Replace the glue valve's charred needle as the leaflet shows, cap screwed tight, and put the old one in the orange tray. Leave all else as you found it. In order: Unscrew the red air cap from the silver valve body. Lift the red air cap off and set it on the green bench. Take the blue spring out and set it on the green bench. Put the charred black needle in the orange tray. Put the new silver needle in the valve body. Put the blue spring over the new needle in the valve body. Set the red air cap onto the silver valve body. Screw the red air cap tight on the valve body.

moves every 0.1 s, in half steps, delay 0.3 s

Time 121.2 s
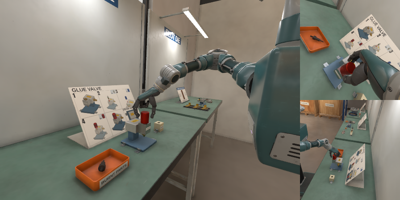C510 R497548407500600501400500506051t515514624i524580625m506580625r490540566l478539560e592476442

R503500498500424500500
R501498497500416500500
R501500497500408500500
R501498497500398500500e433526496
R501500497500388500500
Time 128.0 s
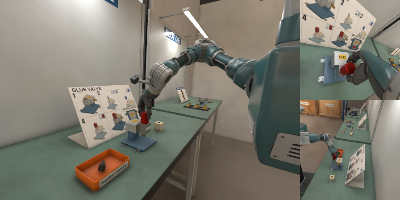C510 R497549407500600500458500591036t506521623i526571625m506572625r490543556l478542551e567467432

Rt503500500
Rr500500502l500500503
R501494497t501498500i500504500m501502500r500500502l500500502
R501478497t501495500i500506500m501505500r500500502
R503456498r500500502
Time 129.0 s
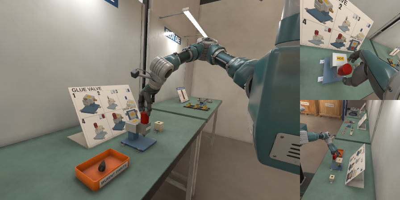C510 R497541407499600500458500591062t515508624i524585625m507585625r490541565l478540558e571464431

R545480513
R522492505501500497500
hold
hold
hold
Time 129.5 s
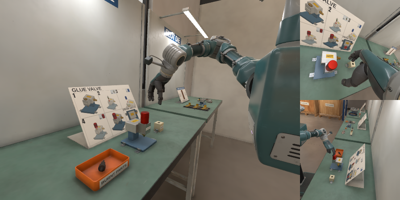C510 R510530412499600500458500591072t515503624i524590625m507590625r490540566l478539560e587462435

hold
R502498496
hold
R501496497
hold
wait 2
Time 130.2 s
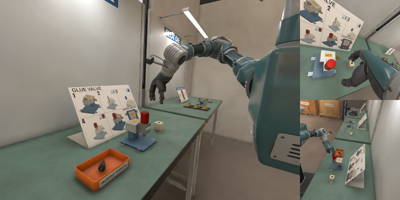C510 R510530412500600500458500591072t515503624i524590625m507590625r490540566l478539560e588462435

hold
hold
hold
hold
hold
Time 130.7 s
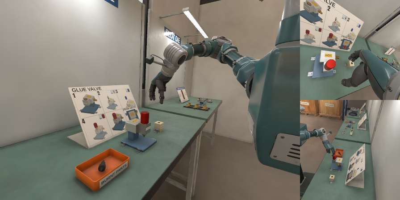C510 R510530412500600500458500591072t515503624i524590625m507590625r490540566l478539560e588462435

hold
hold
hold
hold
hold
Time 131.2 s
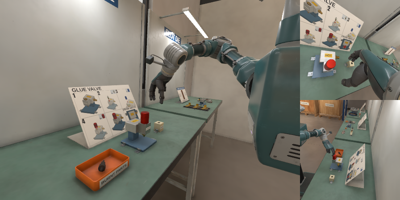C510 R510530412500600500458500591072t515503624i524590625m507590625r490540566l478539560e588462435

done
